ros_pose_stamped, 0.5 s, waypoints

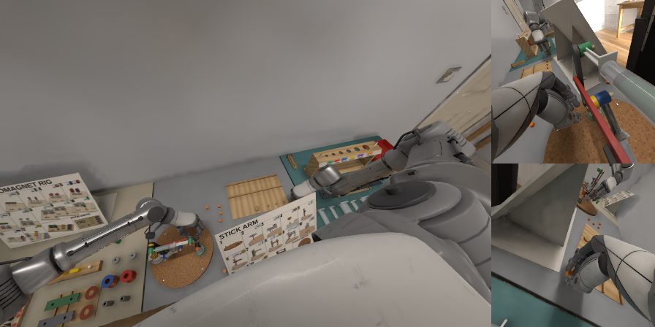R 350 -429 47, 0 0 -100, 19 98 0, 7, tips 17 38 134, 26 62 135, 7 60 135, -11 45 61. L 388 99 92, -31 5 -95, 16 99 0, 11, tips 16 -37 134, 25 -64 135, 7 -64 135, -11 -65 131. Base. Head -24 52. Camera 123 -33 855, 56 -25 -79, -41 -91 0
right_pose: {position: {x: 0.3498, y: -0.4287, z: 0.0467}, orientation: {x: -0.094, y: -0.996, z: -0.001, w: 0.000}}
right_gripper: {position: 0.0065}
right_thumb: {thumb_x: 0.0166, thumb_y: 0.0383, thumb_z: 0.1337}
right_index: {index_x: 0.0262, index_y: 0.0620, index_z: 0.1353}
right_middle: {middle_x: 0.0070, middle_y: 0.0601, middle_z: 0.1347}
right_ring: {ring_x: -0.0107, ring_y: 0.0453, ring_z: 0.0615}
left_pose: {position: {x: 0.3880, y: 0.0986, z: 0.0922}, orientation: {x: -0.079, y: -0.984, z: -0.014, w: 0.157}}
left_gripper: {position: 0.0109}
left_thumb: {thumb_x: 0.0163, thumb_y: -0.0372, thumb_z: 0.1343}
left_index: {index_x: 0.0246, index_y: -0.0644, index_z: 0.1354}
left_middle: {middle_x: 0.0067, middle_y: -0.0641, middle_z: 0.1353}
left_ring: {ring_x: -0.0112, ring_y: -0.0648, ring_z: 0.1314}
base: {forward: 0.0000, left: 0.0000, turn_left: 0.000}
head: {pan: -0.420, tilt: 0.908}

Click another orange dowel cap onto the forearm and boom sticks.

right_pose: {position: {x: 0.3891, y: -0.4204, z: 0.1392}, orientation: {x: 0.005, y: -0.998, z: -0.027, w: -0.049}}
right_gripper: {position: 0.0000}
right_thumb: {thumb_x: 0.0176, thumb_y: 0.0474, thumb_z: 0.1311}
right_index: {index_x: 0.0248, index_y: 0.0567, index_z: 0.1335}
right_middle: {middle_x: 0.0069, middle_y: 0.0579, middle_z: 0.1339}
right_ring: {ring_x: -0.0107, ring_y: 0.0462, ring_z: 0.0605}
left_pose: {position: {x: 0.3924, y: 0.0979, z: 0.1555}, orientation: {x: -0.079, y: -0.984, z: -0.013, w: 0.157}}
left_gripper: {position: 0.0113}
left_thumb: {thumb_x: 0.0167, thumb_y: -0.0371, thumb_z: 0.1343}
left_index: {index_x: 0.0246, index_y: -0.0642, index_z: 0.1353}
left_middle: {middle_x: 0.0069, middle_y: -0.0642, middle_z: 0.1350}
left_ring: {ring_x: -0.0112, ring_y: -0.0652, ring_z: 0.1314}
base: {forward: -0.0001, left: 0.0003, turn_left: 0.000}
head: {pan: -0.434, tilt: 0.914}
